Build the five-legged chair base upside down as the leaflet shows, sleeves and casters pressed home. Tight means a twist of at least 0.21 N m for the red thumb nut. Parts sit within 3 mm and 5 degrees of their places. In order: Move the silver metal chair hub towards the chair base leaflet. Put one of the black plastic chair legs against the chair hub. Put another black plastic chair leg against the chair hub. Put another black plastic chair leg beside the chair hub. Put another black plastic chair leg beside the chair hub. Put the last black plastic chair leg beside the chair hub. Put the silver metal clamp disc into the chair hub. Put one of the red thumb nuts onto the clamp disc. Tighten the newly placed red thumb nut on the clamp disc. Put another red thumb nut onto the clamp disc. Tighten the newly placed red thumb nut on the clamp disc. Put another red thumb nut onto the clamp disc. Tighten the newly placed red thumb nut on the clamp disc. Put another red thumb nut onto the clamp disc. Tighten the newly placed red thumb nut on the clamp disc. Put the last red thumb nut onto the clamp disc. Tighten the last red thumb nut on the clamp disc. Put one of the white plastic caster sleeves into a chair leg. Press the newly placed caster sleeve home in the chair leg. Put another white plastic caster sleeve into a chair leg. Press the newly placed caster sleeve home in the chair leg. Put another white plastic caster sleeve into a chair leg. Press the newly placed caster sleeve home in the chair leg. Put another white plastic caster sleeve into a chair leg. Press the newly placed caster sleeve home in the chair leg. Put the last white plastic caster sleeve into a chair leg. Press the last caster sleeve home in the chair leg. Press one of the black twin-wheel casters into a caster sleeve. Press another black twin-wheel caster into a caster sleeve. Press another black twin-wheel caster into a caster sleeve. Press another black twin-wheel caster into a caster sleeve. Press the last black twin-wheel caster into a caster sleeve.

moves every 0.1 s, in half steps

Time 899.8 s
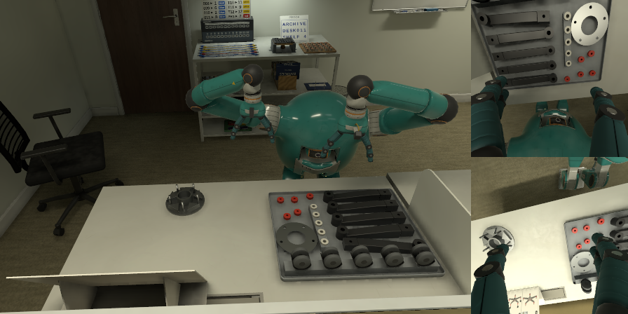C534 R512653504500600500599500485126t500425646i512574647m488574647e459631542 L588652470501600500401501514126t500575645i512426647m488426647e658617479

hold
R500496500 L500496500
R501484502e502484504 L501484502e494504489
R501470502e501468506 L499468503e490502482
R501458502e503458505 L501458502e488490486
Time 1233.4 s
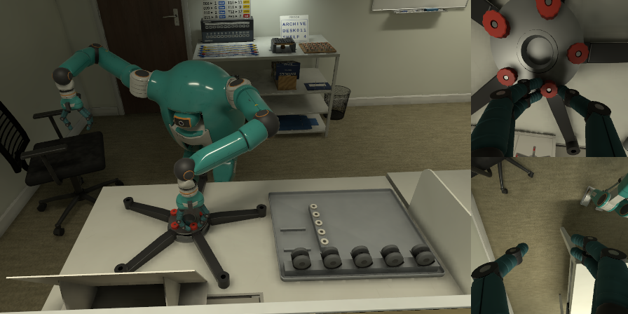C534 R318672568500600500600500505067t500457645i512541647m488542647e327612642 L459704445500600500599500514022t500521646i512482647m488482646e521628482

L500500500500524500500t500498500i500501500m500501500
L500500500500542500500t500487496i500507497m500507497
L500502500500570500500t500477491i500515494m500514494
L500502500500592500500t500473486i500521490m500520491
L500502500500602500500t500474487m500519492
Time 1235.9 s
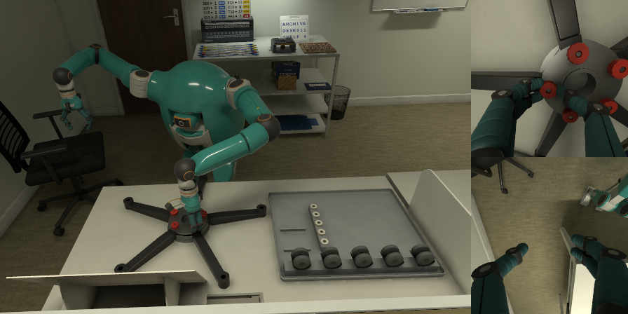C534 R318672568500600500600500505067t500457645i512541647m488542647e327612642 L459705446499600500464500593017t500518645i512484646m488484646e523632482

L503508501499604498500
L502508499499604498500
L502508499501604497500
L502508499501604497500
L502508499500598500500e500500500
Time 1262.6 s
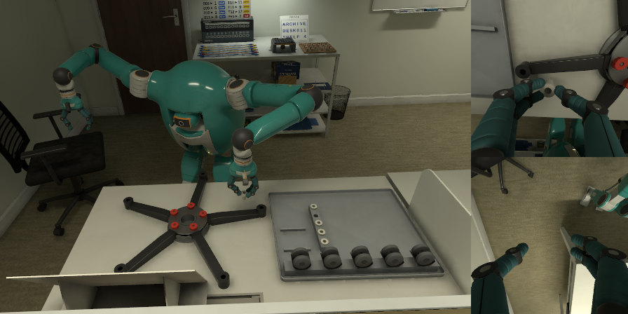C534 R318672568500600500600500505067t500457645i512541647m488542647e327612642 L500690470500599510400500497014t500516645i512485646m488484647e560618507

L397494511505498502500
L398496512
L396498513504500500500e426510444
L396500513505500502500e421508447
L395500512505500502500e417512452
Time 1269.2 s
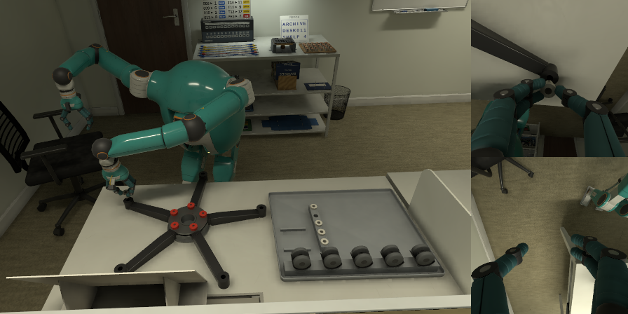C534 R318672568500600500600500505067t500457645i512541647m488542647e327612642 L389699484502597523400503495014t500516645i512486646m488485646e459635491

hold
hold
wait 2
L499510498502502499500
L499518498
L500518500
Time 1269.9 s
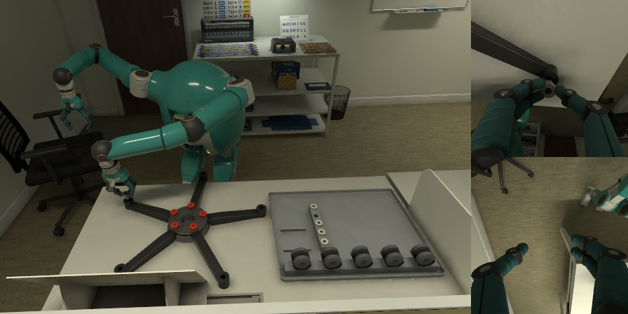C534 R318672568500600500600500505067t500457645i512541647m488542647e327612642 L388701484502597523400503496014t500516645i512486646m488485646e458636492

L502510499
L501506497
hold
L499502498
L499502498
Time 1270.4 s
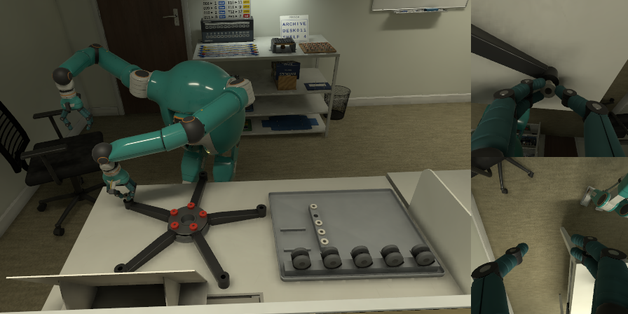C534 R318672568500600500600500505067t500457645i512541647m488542647e327612642 L388703484502597523400503495014t500516645i512486646m488485646e458637492

L501504497
L501502497498500501500
L500502500491500500500
L500502504484500500500
L499502507479500500500
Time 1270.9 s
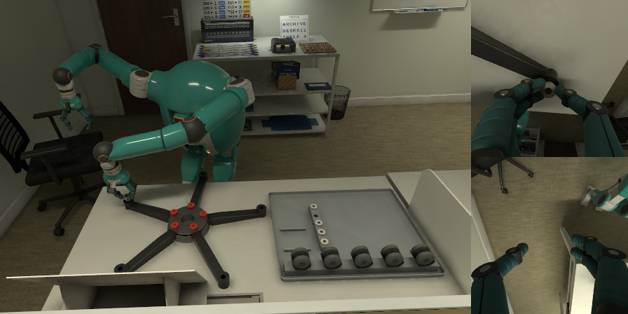C534 R318672568500600500600500505067t500457645i512541647m488542647e327612642 L388703484502599517400503495014t500516645i512486646m488485646e459636491

L499502507479500500500
L499502507481500499500e502476499
L499502507481500499500
L499506507486500499500
L499508507490500499500
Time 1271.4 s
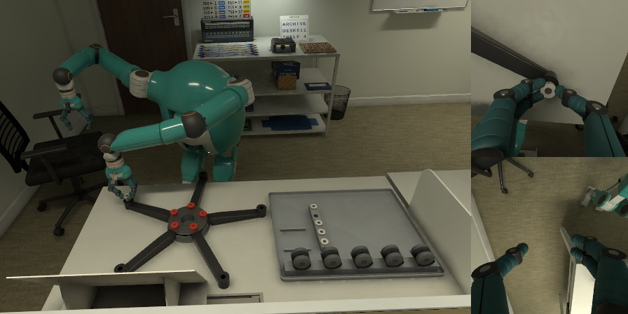C534 R318672568500600500600500505067t500457645i512541647m488542647e327612642 L388704485503600501400503495014t500516645i512486646m488485646e460631491

hold
hold
hold
L500508500
L500516500
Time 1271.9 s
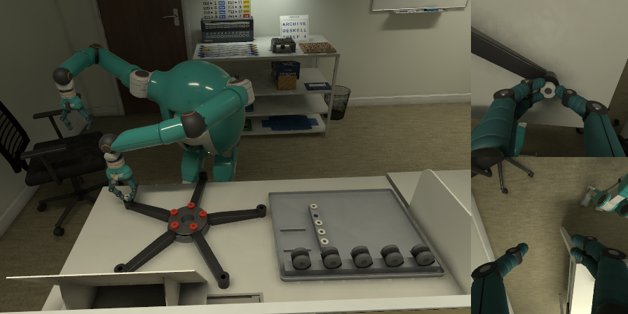C534 R318672568500600500600500505067t500457645i512541647m488542647e327612642 L388706486503600498400503495014t500516645i512486646m488485646e459632491

L500514500
hold
hold
Lt500489496i500507497m500508497
Lt500499500i500501500m500501500
Lt500501500i500499500m500499500
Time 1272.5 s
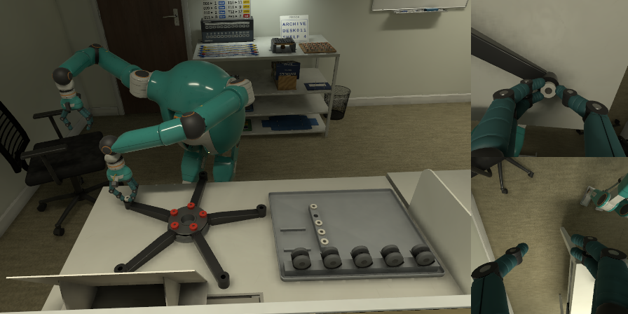C534 R318672568500600500600500505067t500457645i512541647m488542647e327612642 L388707486503600498400503495016t500518646i512485646m488484646e459632491

Lt500502500i500497500m500497500
Lt500503499i500496500m500496500
Lt500505499i500493500m500493500
Lt500505500i500493500m500492501
Lt500503500i500496500m500493501
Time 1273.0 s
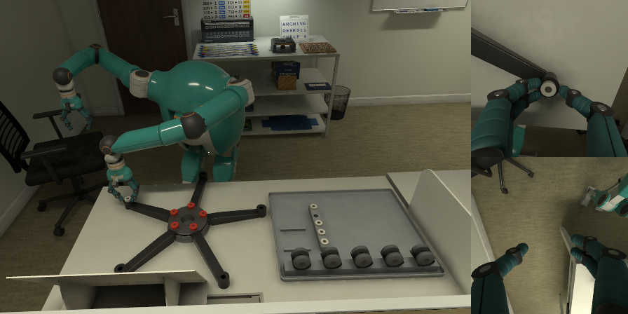C534 R318672568500600500600500505067t500457645i512541647m488542647e327612642 L388707486503600498400503495029t500524645i512478646m488478646e459633491

hold
Lm500499500
Lm500501500
hold
L500498500
L500496500m500501500
L500488500
L500478500
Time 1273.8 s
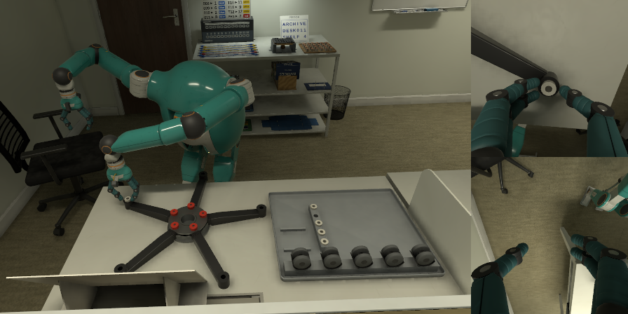C534 R318672568500600500600500505067t500457645i512541647m488542647e327612642 L388706486503600498400503495030t500524645i512477646m488477647e459632491

L513478502
L537490505
L540502503
L521512500
L505520502
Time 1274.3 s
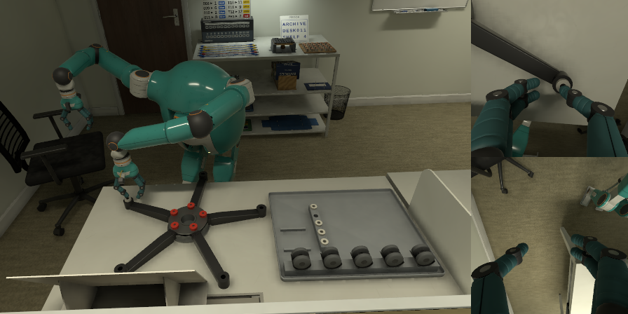C534 R319672568500600500600500505067t500457645i512541647m488542647e327612642 L395704486503600497400503495030t500524645i512477646m488477647e466630487

L502524504
L501520502t500501501
L501516502
L501504502t500504502
L500488500
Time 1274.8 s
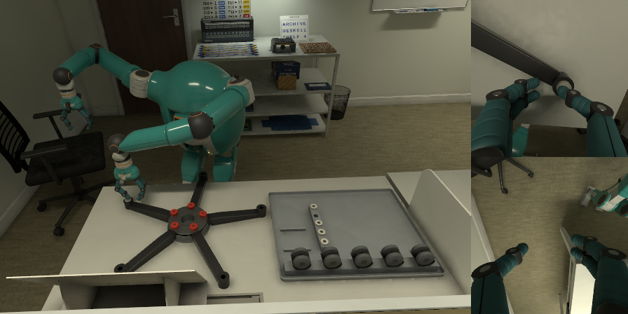C534 R318672568500600500600500505067t500457645i512541647m488542647e327612642 L395706486502600497400502495027t500522644i512477646m488477647e466631487

L498468501t500505502
L498452501
L500458500t500499500
hold
hold
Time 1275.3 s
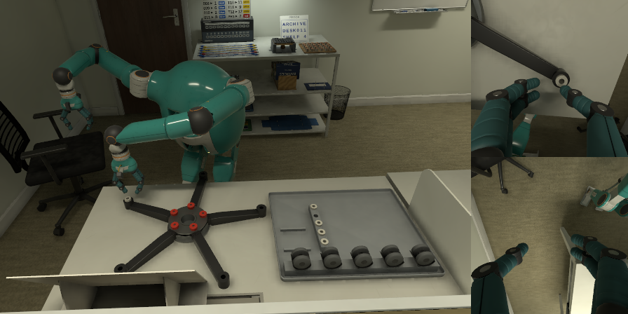C534 R318672568500600500600500505067t500457645i512541647m488542647e327612642 L395698486503600497400503495031t500525646i512477646m488477647e466626487

L500500500
hold
L514498497t500501500i500498500m500499500
L540496490
L566492483i500499500
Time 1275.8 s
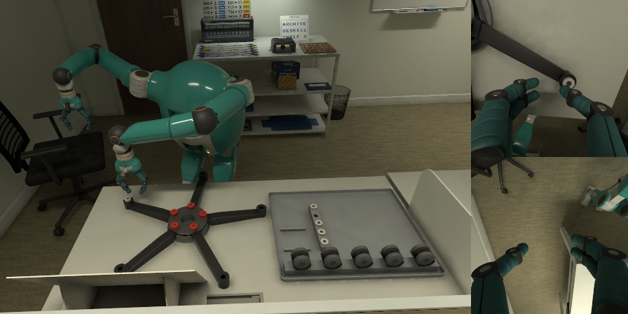C534 R318672568500600500600500505067t500457645i512541647m488542647e327612642 L400697485503600497400503495032t500525646i512476646m488476647e470625486

L587490476m500499500
L599488473
L602488474
L602488474501502502500
L601488472
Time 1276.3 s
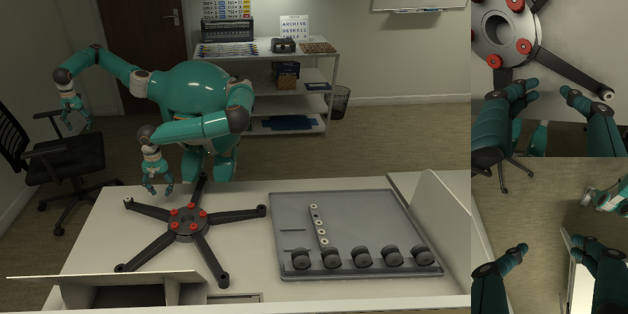C534 R318672568500600500600500505067t500457645i512541647m488542647e327612642 L428694478502600498400502496032t500525646i512476646m488476647e497622480

L601488472502500499500e599484506
L601488472e595484512
L602488474e596488518
L602492474e592492523
L601490472500502500500e587490530
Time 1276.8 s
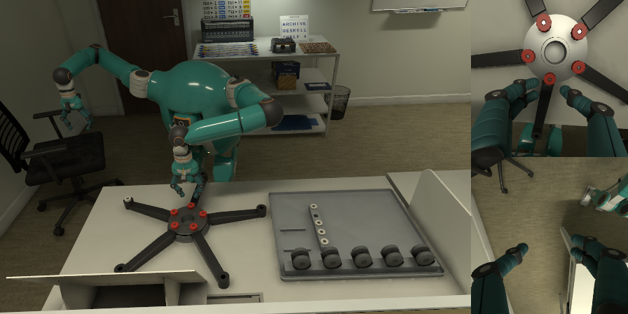C534 R318671568500600500600500505067t500457645i512541647m488542647e327612642 L456691470502600498400502496032t500525646i512476646m488476647e525619484

L603494471e588490536
L602496474
L602496474502500499500
L601498472
L603500471
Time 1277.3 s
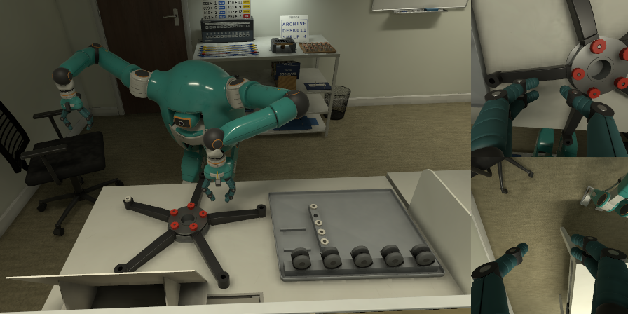C534 R318672568500600500600500505067t500457645i512541647m488542647e327612642 L484690463502600499400502496032t500525646i512476646m488476647e547617495

L604500473500502500500
L604502473
L601504472500500500500
L601506472
L602508474500500500500
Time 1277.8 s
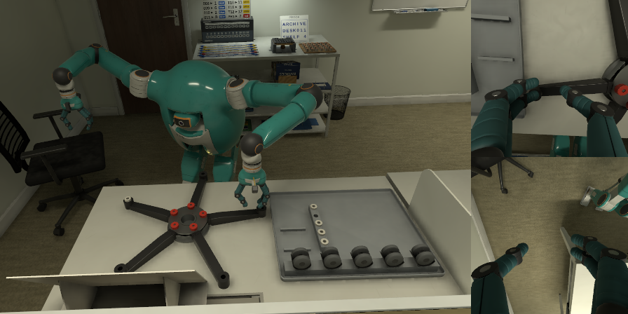C534 R318672568500600500600500505067t500457645i512541647m488542647e327612642 L513691455501600499400501497032t500525646i512476646m488476647e561617508

L604508473
L601510472500502500500
L599510473
L602510474
L602512474500500500500
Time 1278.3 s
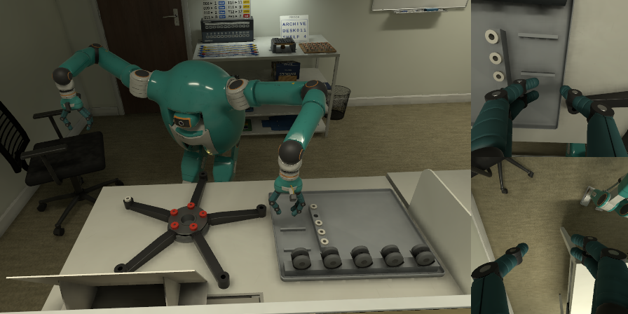C534 R318672568500600500600500505067t500457645i512541647m488542647e327612642 L541693448500600500400500498032t500525646i512476646m488476647e567617516

L603512471
L601510472
L594512476500502500500e493504488
L582516478
L557518483
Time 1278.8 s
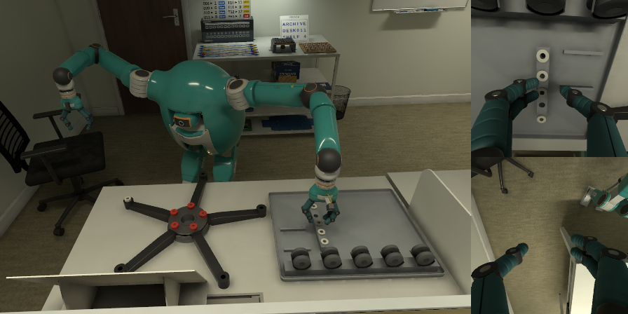C534 R318672568500600500600500505067t500457645i512541647m488542647e327612642 L566697441499600500400499499032t500525646i512476646m488476647e566619514

L528524494
L510518497
hold
hold
hold
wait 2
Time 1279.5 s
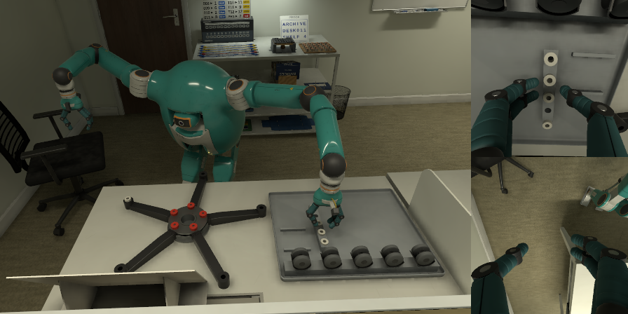C534 R318672568500600500600500505067t500457645i512541647m488542647e327612642 L568700441500600500400500499032t500525646i512476646m488476647e565620512

L497516499
L497534499502498499500
L498538501
L500532500
L500524500
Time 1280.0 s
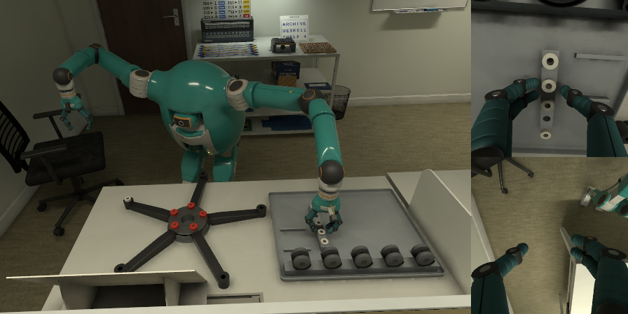C534 R318672568500600500600500505067t500457645i512541647m488542647e327612642 L568707441500600501400500498032t500525646i512476646m488476647e564623510

L500516500
L500508500
hold
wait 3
Lt500494500i500505500m500505500
hold
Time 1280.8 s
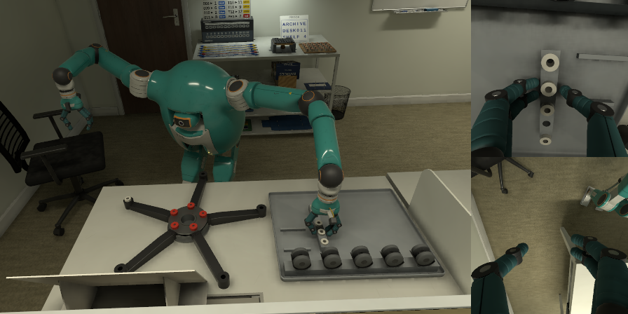C534 R318672568500600500600500505067t500457645i512541647m488542647e327612642 L568709441500600501400500498031t500524646i512476646m488476647e564624510

Lt500494500m500505500
Lt500494500i500505500m500505500
Lt500494500i500505500m500505500
Lt500499500i500505500m500505500
Li500499500m500506500
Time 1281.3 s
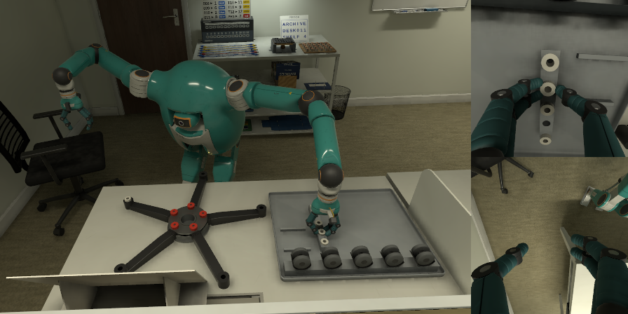C534 R318672568500600500600500505067t500457645i512541647m488542647e327612642 L568709441500600501400500498018t500518647i512482647m488482647e564624510

Li500499500m500507500
Lt500493498i500504499m500504499
Lt500485494i500511497m500510496
Lt500478490i500517494m500515493
Lt500477489i500517493m500517492
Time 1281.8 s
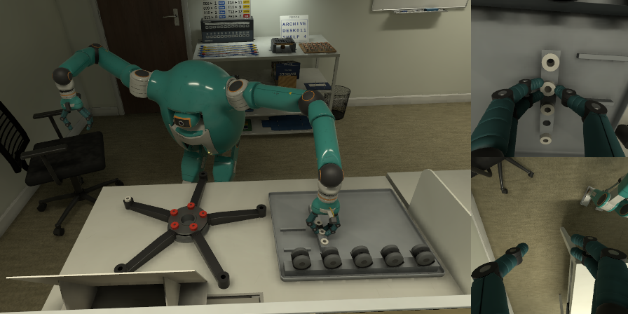C534 R318672568500600500600500505067t500457645i512541647m488542647e327612642 L568709441500600501400500498015t500516645i512483647m488484647e564624510

Li500517493m500518492
hold
Lt500479490
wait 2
Lt500489496i500509497m500510497
Lt500499500i500501500m500501500
Lt500501500i500499500m500498500
Lt500503500i500498500m500497500
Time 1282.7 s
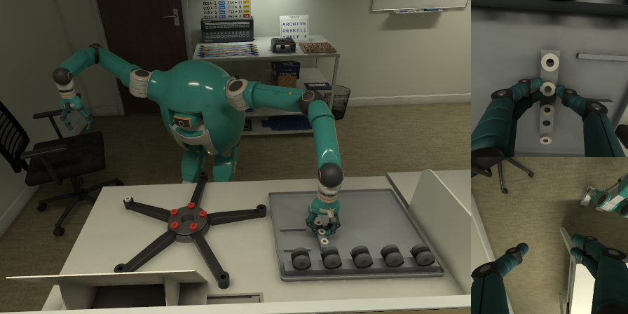C534 R318672568500600500600500505067t500457645i512541647m488542647e327612642 L568709441500600501400500498018t500518646i512482647m488483647e564624510

Lt500503500i500497500m500495500
Lt500508500i500492500m500491500
Lm500491500
Li500496500m500496500
hold
Li500501500
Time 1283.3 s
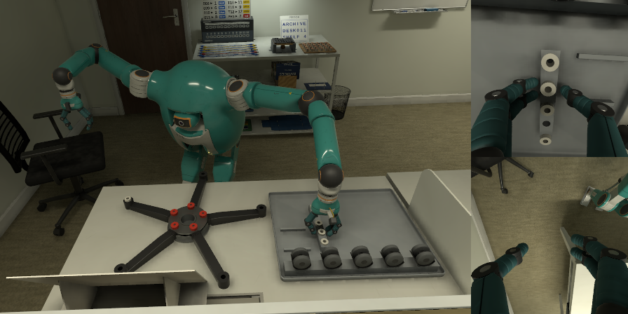C534 R318672568500600500600500505067t500457645i512541647m488542647e327612642 L568709441500600501400500498034t500526646i512475647m488475647e564624510

hold
hold
L500484500
L500468500
L500462500
L500466500
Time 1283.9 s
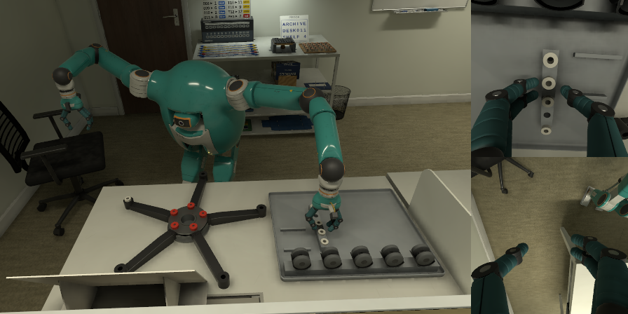C534 R318672568500600500600500505067t500457645i512541647m488542647e327612642 L568703441500600500400500498034t500526646i512475647m488475647e565622511

L500476500
L500484500
hold
hold
L500500500
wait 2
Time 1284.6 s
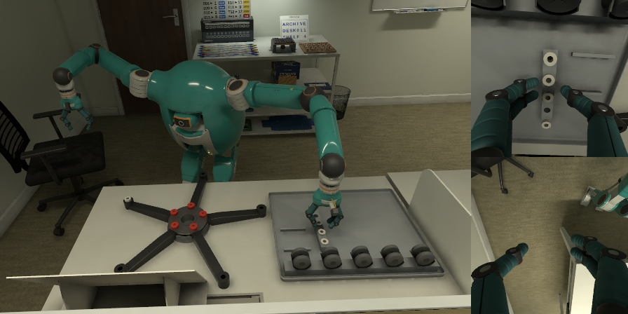C534 R318672568500600500600500505067t500457645i512541647m488542647e327612642 L568700441500600501400500498034t500526646i512475647m488475647e565621512

L500516500
L502534499
L502538499
L500534500
L500524500
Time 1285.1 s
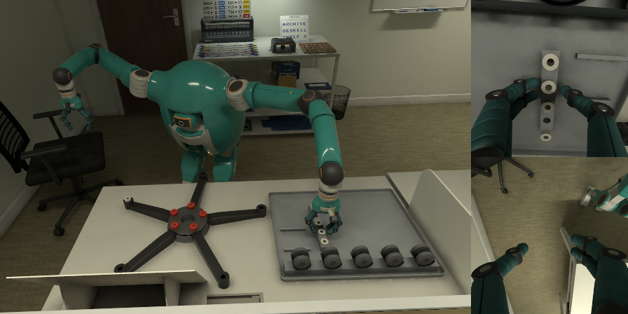C534 R318672568500600500600500505067t500457645i512541647m488542647e327612642 L568708441500600501400500498034t500526646i512475647m488475647e564623510

L501516502
L500508500
hold
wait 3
Lt500494500i500506500m500506500
hold
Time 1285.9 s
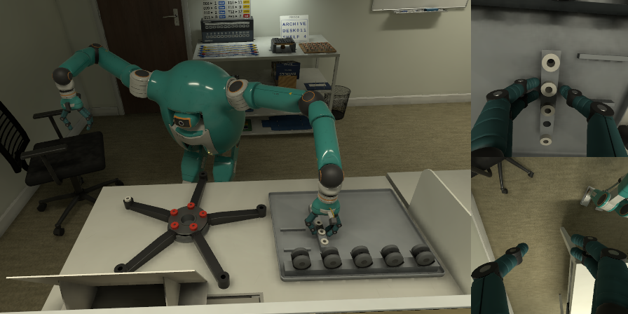C534 R318672568500600500600500505067t500457645i512541647m488542647e327612642 L568710441500600501400500498029t500523646i512478647m488477647e564624510

Lt500494500i500506500m500506500
Lt500494500i500506500m500506500
Lt500494500i500506500m500506500
Lt500499499i500501499m500503499
Lt500493497i500506498m500505498
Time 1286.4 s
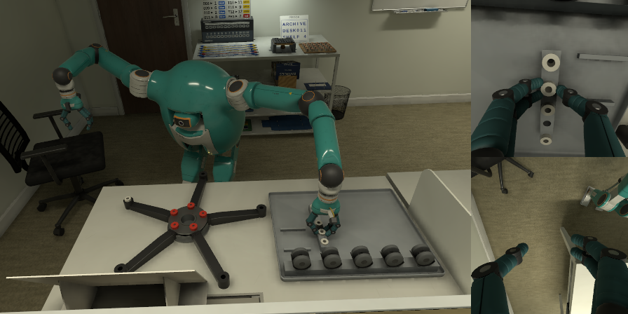C534 R318672568500600500600500505067t500457645i512541647m488542647e327612642 L568709441500600501400500498019t500518646i512482648m488483647e564624510

Lt500492497
Lt500491497i500508498m500506498
Lt500490497i500508497m500506498
Li500509497m500507498
Lt500489496i500510497m500508498
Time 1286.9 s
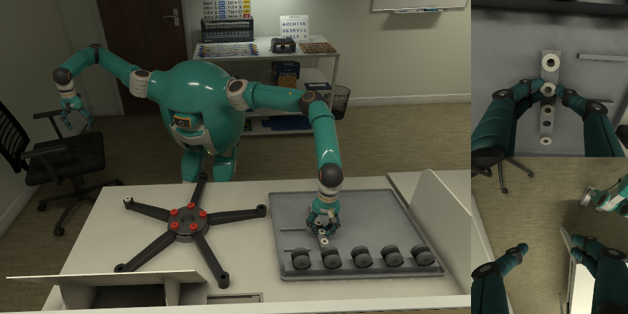C534 R318672568500600500600500505067t500457645i512541647m488542647e327612642 L568709441500600501400500498016t500517646i512483647m488484646e564624510

hold
L500492500t500488495i500511496m500509497
L500472500
L500456500t500486494i500512495m500510496
L501450502
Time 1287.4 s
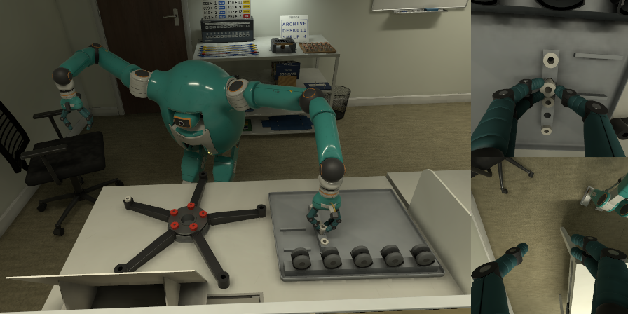C534 R318672568500600500600500505067t500457645i512541647m488542647e327612642 L568703441500600501400500498015t500516645i512484647m488485646e565622511

L499454498499494503500t500485494i500513495m500510496
L495466496500484504500
L493474495503476505500t500483493i500514495m500511496
L491478496503470505500
L493482495504466507500t500482492i500515494m500513495
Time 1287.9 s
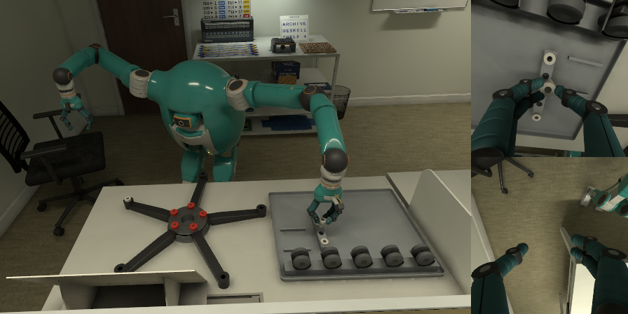C534 R318672568500600500600500505067t500457645i512541647m488542647e327612642 L566694440496600501403496478014t500516645i512484647m488485646e565620512

L493482495504464507500t500481492i500516494
L490482494506466506500t500481491i500517493m500514495e491496491
L490480494506466506500t500480491i500518493e490494490
L492482493506468506500
L493484495505472504500
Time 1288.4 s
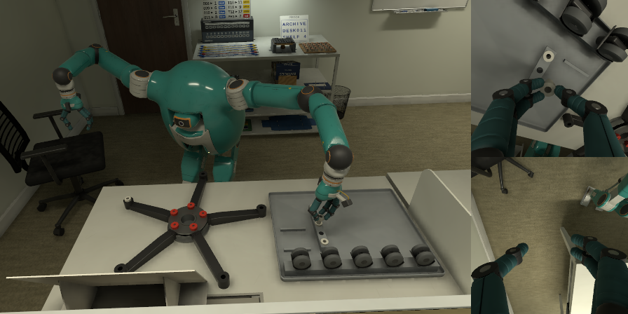C534 R318672568500600500600500505067t500457645i512541647m488542647e327612642 L564690438490599504414493450014t500516645i512484647m488485646e563620510

L494488497504478503500
L496492497502484504500
L499496498501492502500
hold
L500500500500500500500
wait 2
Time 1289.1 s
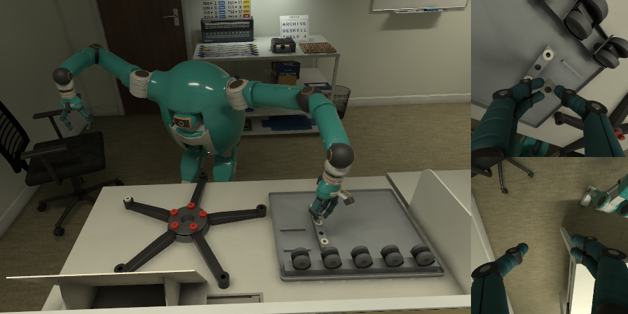C534 R318672568500600500600500505067t500457645i512541647m488542647e327612642 L563688438487599504421492439014t500516645i512484647m488485646e562620509

B500499497
B501498489
B503496477
B504494465
L497500499 B505493454
